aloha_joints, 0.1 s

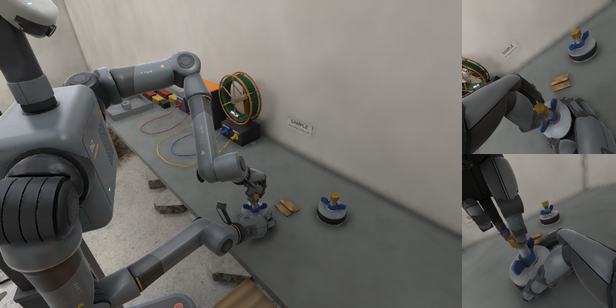R joints -13 3 -32 97 -7 -22 72, 514 12 879, 30 78 -55, 94 -35 1, 89, tips 17 -8 123, 28 96 125, 6 98 125, -14 43 56. L joints 92 32 -112 110 57 -82 143, 519 26 959, -2 3 -100, -80 -60 0, 20, tips 17 -29 123, 25 -65 125, 6 -66 124, -13 -42 57. Torso joints 769. Base. Camera 286 -588 1595, 21 80 -57, 96 -29 -6
[1.604, 0.558, -1.952, 1.916, 0.995, -1.426, 2.500, 0.21, 0.017, -0.029, 0.123, 0.025, -0.065, 0.125, 0.006, -0.066, 0.124, -0.013, -0.042, 0.057, -0.219, 0.044, -0.559, 1.700, -0.125, -0.379, 1.248, 0.93, 0.017, -0.008, 0.123, 0.028, 0.096, 0.125, 0.006, 0.098, 0.125, -0.014, 0.043, 0.056, 0.769, 0.000, 0.000, 0.000]

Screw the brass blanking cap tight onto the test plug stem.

[1.620, 0.621, -2.017, 1.981, 0.844, -1.297, 2.385, 0.06, 0.020, -0.053, 0.114, 0.024, -0.052, 0.121, 0.006, -0.054, 0.119, -0.013, -0.041, 0.057, -0.214, 0.041, -0.558, 1.691, -0.120, -0.384, 1.251, 0.77, 0.019, 0.022, 0.127, 0.028, 0.079, 0.126, 0.003, 0.083, 0.125, -0.013, 0.042, 0.056, 0.770, 0.000, 0.000, 0.000]
